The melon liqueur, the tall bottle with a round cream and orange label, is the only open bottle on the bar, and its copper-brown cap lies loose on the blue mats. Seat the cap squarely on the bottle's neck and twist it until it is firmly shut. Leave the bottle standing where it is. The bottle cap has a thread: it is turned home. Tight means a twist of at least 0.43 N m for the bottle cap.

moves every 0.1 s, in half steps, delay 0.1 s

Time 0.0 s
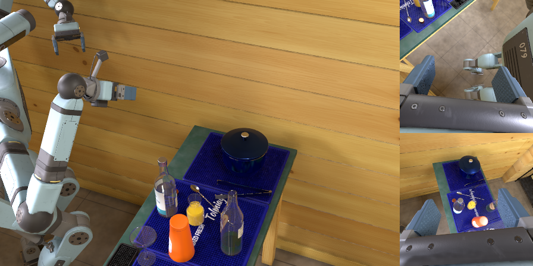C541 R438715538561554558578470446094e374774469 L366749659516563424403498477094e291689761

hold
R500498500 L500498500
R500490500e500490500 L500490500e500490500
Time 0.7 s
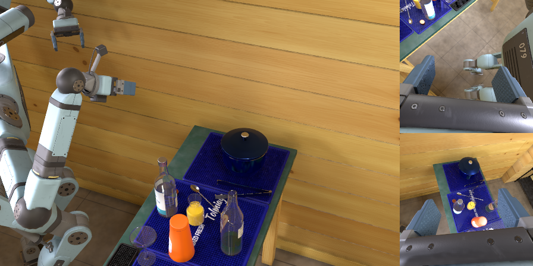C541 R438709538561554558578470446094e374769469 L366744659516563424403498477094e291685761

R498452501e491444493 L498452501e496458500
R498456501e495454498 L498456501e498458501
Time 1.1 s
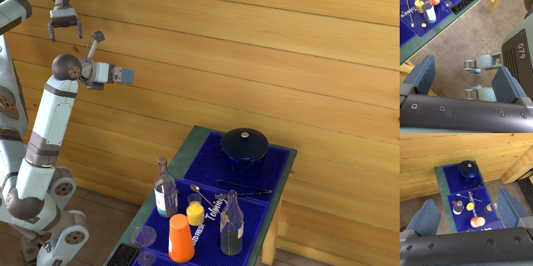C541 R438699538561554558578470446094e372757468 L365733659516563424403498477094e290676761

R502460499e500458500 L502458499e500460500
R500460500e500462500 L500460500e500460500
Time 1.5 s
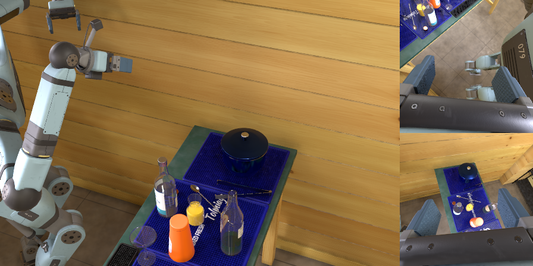C541 R438690538561554558578470446094e372748468 L365724659516563424403498477094e290667761

R500462500e503464501 L500462500e502460499
R500460500e500460500 L500460500e500460500
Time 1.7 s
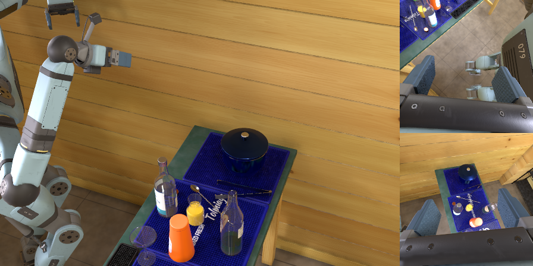C541 R438685538561554558578470446094e372744468 L365720659516563424403498477094e290662761

R500458500e497456499 L500458500e500460500
R500458500e500460500 L500458500e500460500
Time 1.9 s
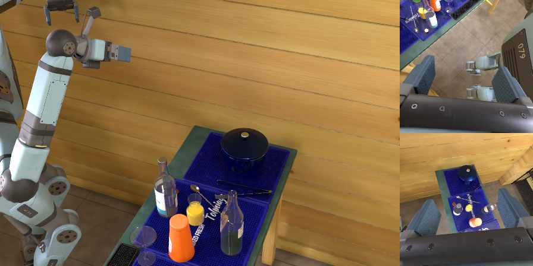C541 R438681537561554558578470446094e372739468 L366715659516563424403498477094e290658761

R500460500e503464501 L500462500e502460499
R500462500e501462502 L500462500e500460500
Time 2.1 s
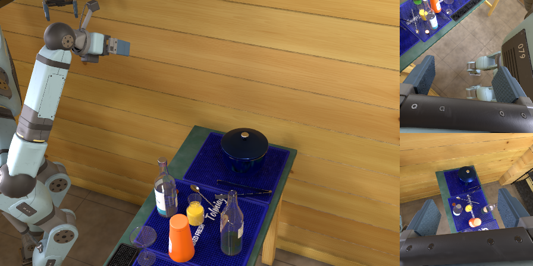C541 R438676538561554558578470446094e372734468 L365711659516563424403498477094e290653761

R502462499e500462500 L500462500e500460500
R500460500e500460500 L500458500e500460500
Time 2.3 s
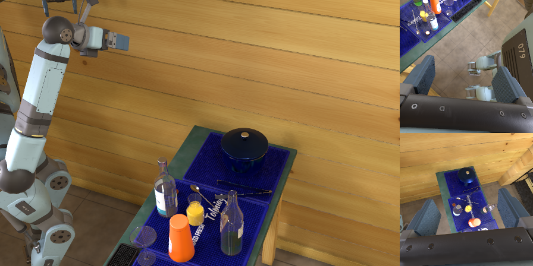C541 R438672538561554558578470446094e372730468 L366706659516563424403498477094e290649761

R498458501e500460500 L500458500e500460500
R498464501e505468502 L500464500e503462501
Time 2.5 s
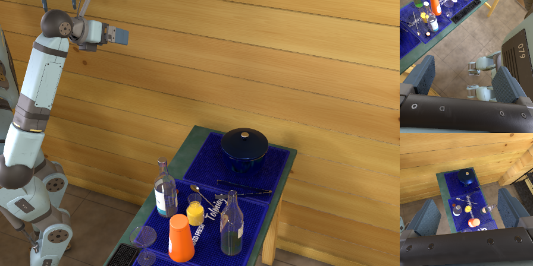C541 R438667537561554558578470446094e372726468 L366702659516563424403498477094e290644761

R500474500e515486509 L500474500e507462501
R502486499e512494508 L500486500e504476500
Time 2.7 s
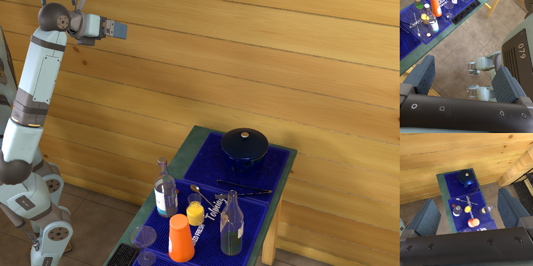C541 R438663538561554558578470446094e374722469 L365697659516563424403498477094e290638761

Re506496504 L502496499
hold
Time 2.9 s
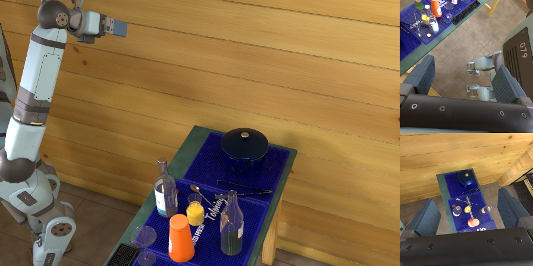C541 R438662537561554558578470446094e374722469 L365697659516563424403498477094e291637761

hold
hold
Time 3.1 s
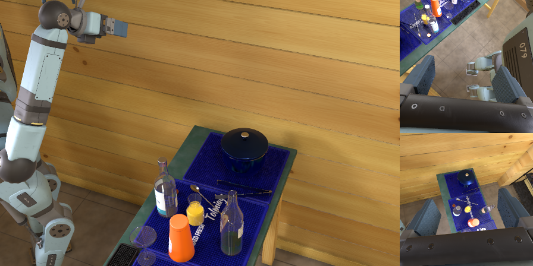C541 R438663537561554558578470446094e374722469 L366697659516563424403498477094e291637761

hold
R494508513500496504500
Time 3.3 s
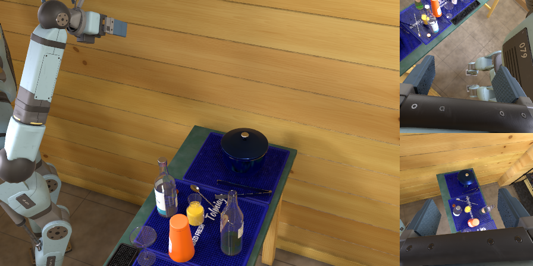C541 R438662537561554558578470446094e374721469 L365697659516563424403498477094e291637761

R487522527499492509494
R477542550499486518500
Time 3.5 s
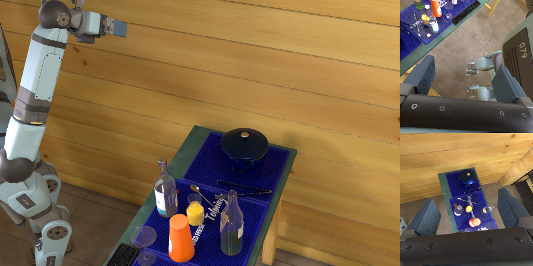C541 R437664539558556559580472447094e374721469 L366697659516563424403498477094e291637761

R472560570496478527491
R475568573497476529500
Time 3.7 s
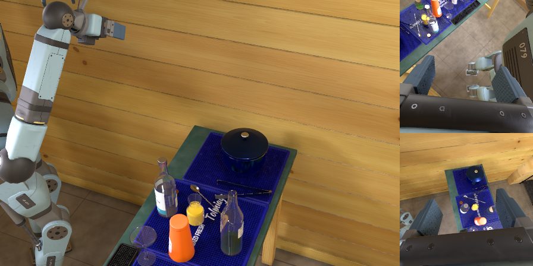C541 R434669546550561562585478453083e374722469 L366697658516563424403498477094e291637761

R482570568498478527500
R491574564498484527497e508492503
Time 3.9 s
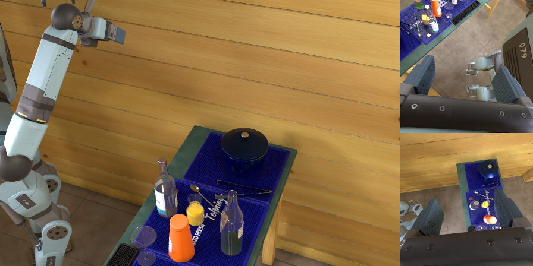C541 R432677554537566565591487461083e373719469 L365697659516563424403498477094e291637761

R502574558498494531500e533518519
R509566548499512535500
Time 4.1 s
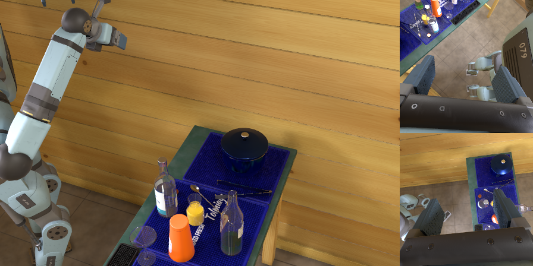C541 R431685560527570566594496465080e373718469 L365697659516563424403498477094e291637761

R513552533500536537500 L503500501
R513542523500550537497
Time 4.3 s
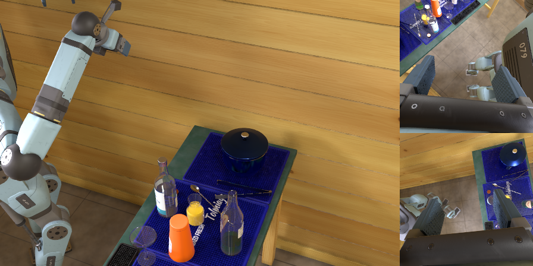C541 R432692565522574563590509458080e378721472 L366697659516563424403498477094e291637761

R511536517497554536500
R514536518497556536500
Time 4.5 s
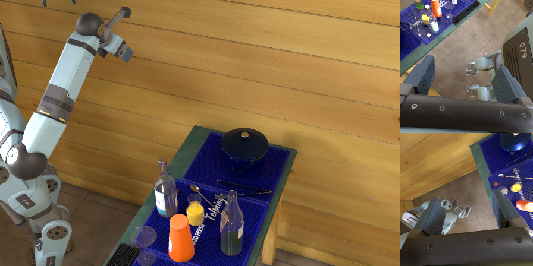C541 R434697567524578558578521441077e381723473 L366697659516563424403498477094e291637761

R520540518499556535500
R524544516499556535500
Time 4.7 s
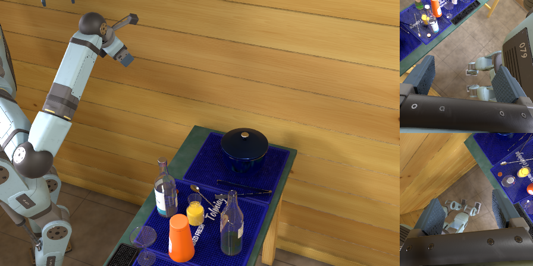C541 R435701570525582552560530426077e384724476 L365697659516563424403498477094e291637761

R524546516498556538500
R524546516498554538497
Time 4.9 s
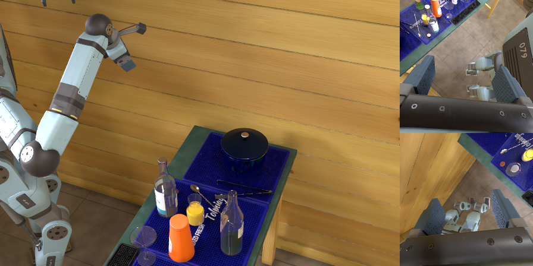C541 R438706571524585546538536415077e387726479 L366697659516563424403498477094e291637761

R526548517497554536500
R528550517497556536500
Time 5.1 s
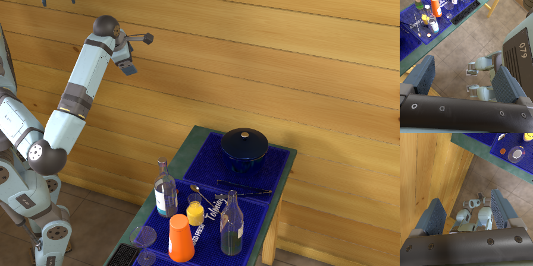C541 R441711573520589541514539409074e391728482 L366697659516563424403498477094e291637761

R530552516497556536500
R529556514499556535500
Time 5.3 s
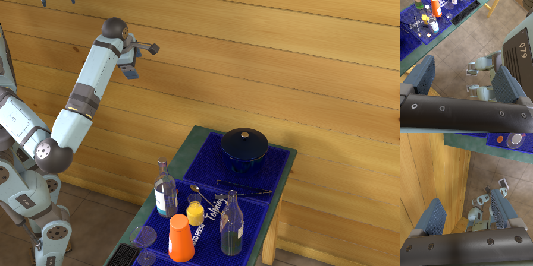C541 R444717575516592536489538408074e395730486 L365697659516563424403498477094e291637761

R526558516499556535500
R523558514498554538497
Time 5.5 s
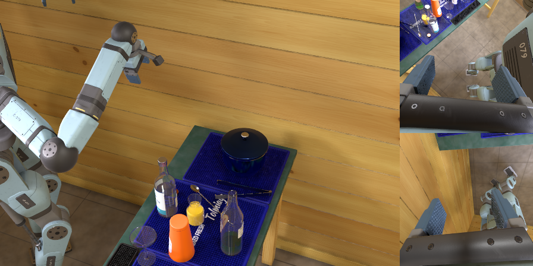C541 R447723577510594533464534413074e397732488 L366697659516563424403498477094e291637761

R523560514498554538500
R523564514499556535496
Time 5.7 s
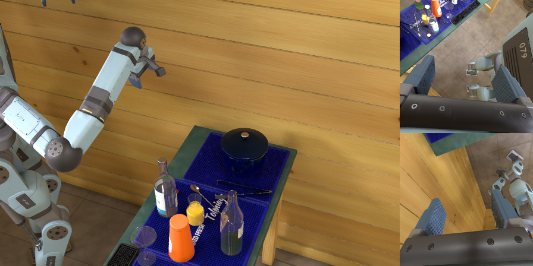C541 R450730578503595530443526422074e399734491 L365697659516563424403498477094e291637761

R520566513497556536500
R520572513494552533500
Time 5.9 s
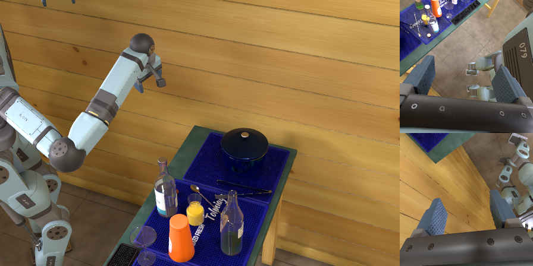C541 R453739581494595529420513441070e401738495 L366697659516563424403498477094e291637761

R522582513488546524500
R522598513477538512497
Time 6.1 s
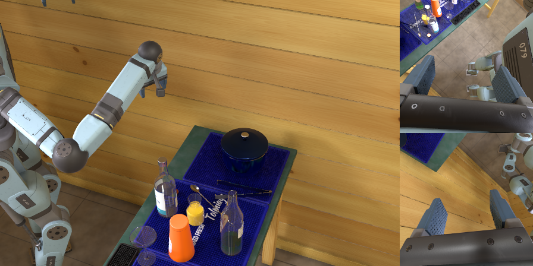C541 R454745582490596528412505453070e401739496 L366697659516563424403498477094e291637761

R523610510463524500500
R523620508456514492500
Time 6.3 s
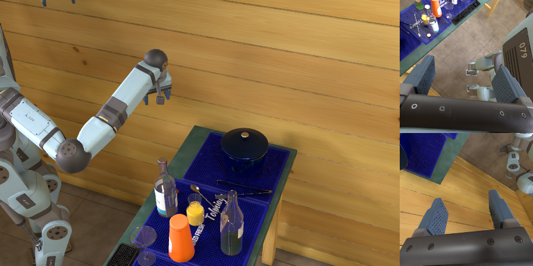C541 R458760583491599515406497466067e403744500 L366697659516563424403498477094e291637761

R521622504454512488500
R515622500457510489500
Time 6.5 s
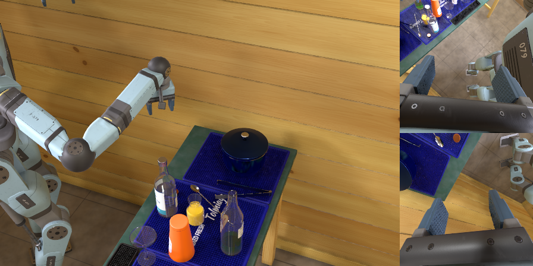C541 R460771584494600502405495470067e404745502 L366697659516563424403498477094e291637761

R511622500457510489500
R508622499459510489496
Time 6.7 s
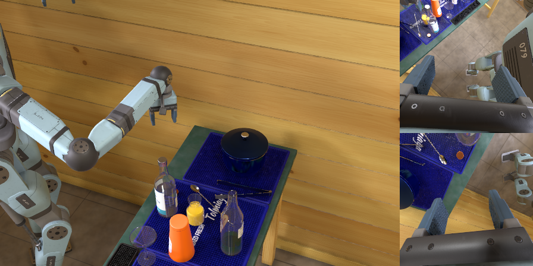C541 R461784584498599486404494474067e406749507 L366697659516563424403498477094e291637761

R506620500459508490500
R506620500460508492496
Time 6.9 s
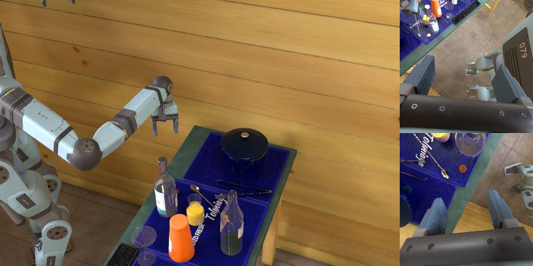C541 R462798583501596471402494479063e407753512 L366697659516563424403498477094e291637761

R506620500459510490500
R506620500459508490500e515532569
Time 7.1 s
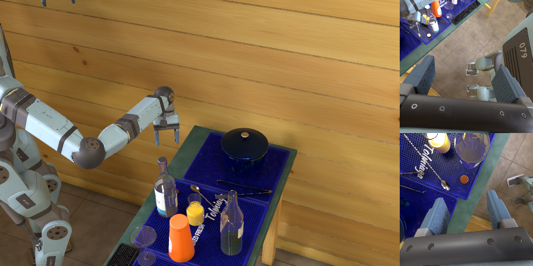C541 R463811583502590456401494484062e408758518 L366697659516563424403498477094e291637761

R505620502460508492500e517526579
R507612501462508492500e511534586
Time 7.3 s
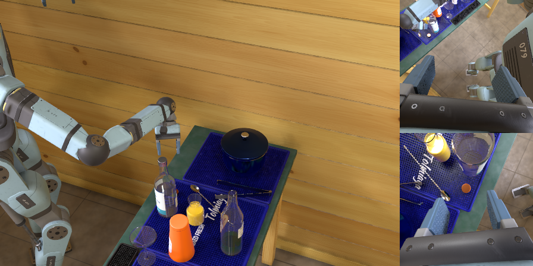C541 R463828583503580440401496489062e410763530 L366697659516563424403498477094e291637761

R505606502464508491500e507534592
R503586501471506492497e506524584
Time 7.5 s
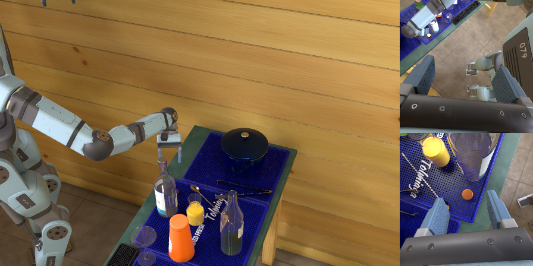C541 R464837583503573431400497492062e411765535 L366697659516563424403498477094e291637761

R503556501481504495500e501518562
R503532501490502497497
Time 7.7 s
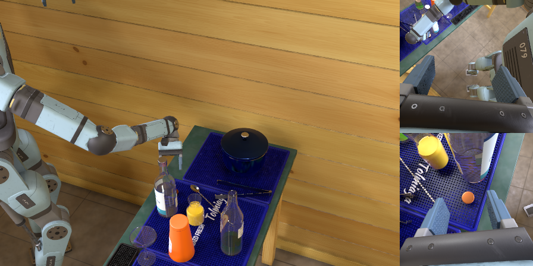C541 R464846583504565424400499495059e411768545 L366697659516563424403498477094e291637761

hold
R500502500500500500500
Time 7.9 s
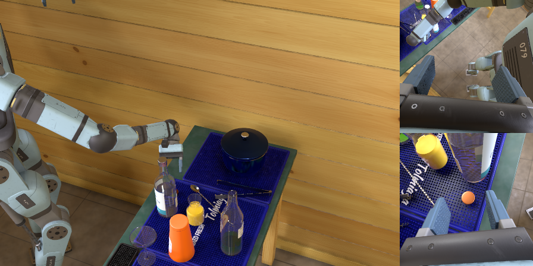C541 R464848584503563422400500496059e411770549 L366697659516563424403498477094e291637761

hold
hold
hold
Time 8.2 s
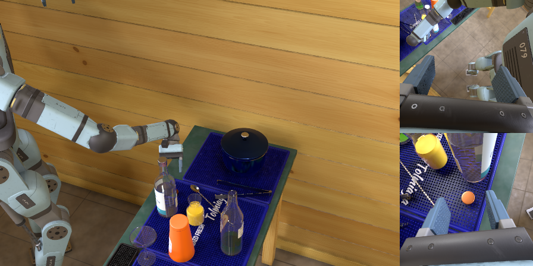C541 R464848584503563422400500496059e411770549 L366697659516563424403498477094e291637761

hold
R502512495
R504528488500500500492
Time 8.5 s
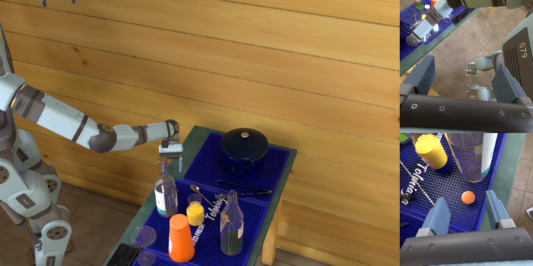C541 R464848584503563422400500496059e411770549 L366697659516563424403498477094e291637761

R502550478
R503566471500500500488
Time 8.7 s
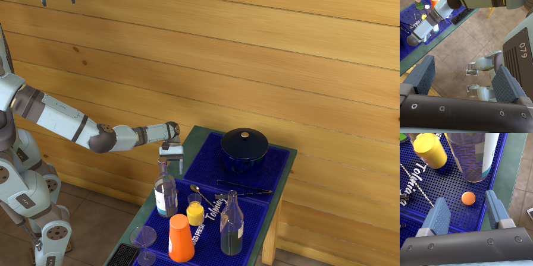C541 R465851582503563422400500496059e410771550 L365697659516563424403498477094e291637761

R502566469
R504556473
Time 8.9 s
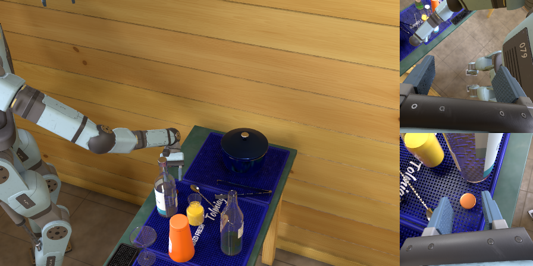C541 R465859579503563422400500496047e408774553 L366697659516563424403498477094e291637761

R501540480
R500522489
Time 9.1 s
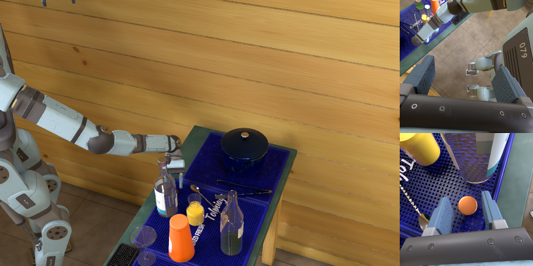C541 R465865576503563422400500496047e407777555 L366697659516563424403498477094e291637761

R500510496
hold
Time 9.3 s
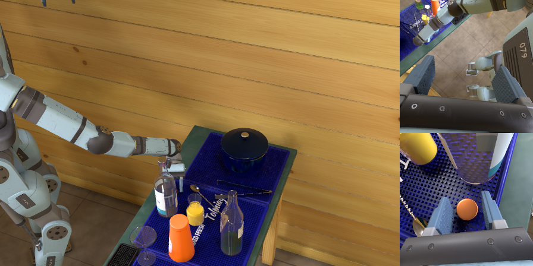C541 R466868574503563422400500496047e406778556 L366697659516563424403498477094e291637761

hold
R500500500500500500460
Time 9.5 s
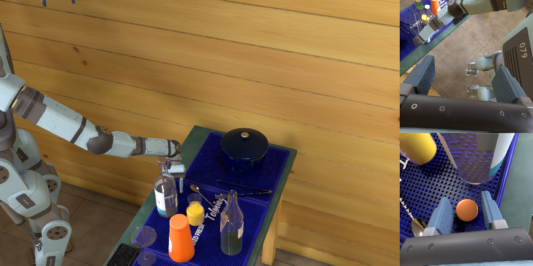C541 R466868574503563422400500496047e406778556 L366697659516563424403498477094e291637761

R500500500500500500460
R500500500500500500460
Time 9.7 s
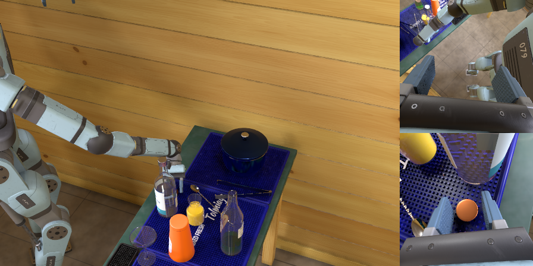C541 R466868574503563422400500496046e406778556 L366697659516563424403498477094e291637761

R500500500500500500463
hold
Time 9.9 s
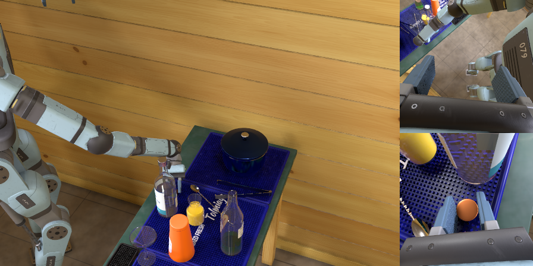C541 R466868574503563422400500496033e406778556 L366697659516563424403498477094e291637761

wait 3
R500486506
R500466517
